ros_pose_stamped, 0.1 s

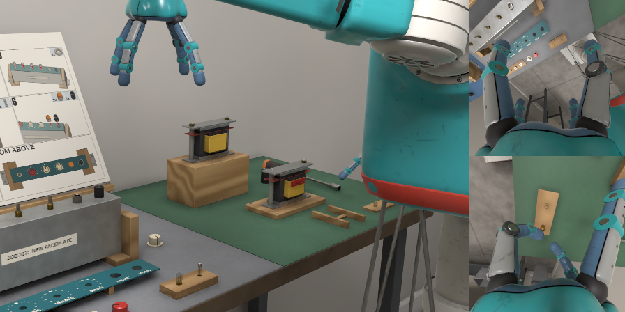R 267 -443 908, 0 0 -100, 66 -75 0, 17, tips 0 -15 112, 96 0 108, 0 15 111, -96 0 108. L 436 174 1190, 0 0 -100, 0 -100 0, 126, tips 0 73 123, 73 0 123, 0 -73 123, -73 0 123. Base. Camera -133 969 1324, 47 -85 -25, -87 -49 3
right_pose: {position: {x: 0.2666, y: -0.4425, z: 0.9076}, orientation: {x: 0.937, y: 0.350, z: 0.000, w: 0.001}}
right_gripper: {position: 0.0173}
right_thumb: {thumb_x: 0.0000, thumb_y: -0.0153, thumb_z: 0.1115}
right_index: {index_x: 0.0964, index_y: 0.0000, index_z: 0.1084}
right_middle: {middle_x: 0.0000, middle_y: 0.0153, middle_z: 0.1113}
right_ring: {ring_x: -0.0962, ring_y: 0.0000, ring_z: 0.1084}
left_pose: {position: {x: 0.4358, y: 0.1738, z: 1.1897}, orientation: {x: -1.000, y: 0.000, z: 0.001, w: 0.000}}
left_gripper: {position: 0.1261}
left_thumb: {thumb_x: 0.0000, thumb_y: 0.0727, thumb_z: 0.1231}
left_index: {index_x: 0.0728, index_y: 0.0000, index_z: 0.1231}
left_middle: {middle_x: 0.0000, middle_y: -0.0728, middle_z: 0.1231}
left_ring: {ring_x: -0.0728, ring_y: 0.0000, ring_z: 0.1231}
base: {forward: 0.0000, left: 0.0000, turn_left: 0.000}

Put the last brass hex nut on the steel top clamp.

right_pose: {position: {x: 0.2578, y: -0.4461, z: 0.8983}, orientation: {x: 0.922, y: 0.387, z: -0.004, w: -0.002}}
right_gripper: {position: 0.0171}
right_thumb: {thumb_x: 0.0000, thumb_y: -0.0153, thumb_z: 0.1116}
right_index: {index_x: 0.0958, index_y: 0.0000, index_z: 0.1086}
right_middle: {middle_x: 0.0000, middle_y: 0.0159, middle_z: 0.1113}
right_ring: {ring_x: -0.0964, ring_y: 0.0000, ring_z: 0.1082}
left_pose: {position: {x: 0.4362, y: 0.1740, z: 1.1897}, orientation: {x: -1.000, y: 0.000, z: 0.000, w: 0.000}}
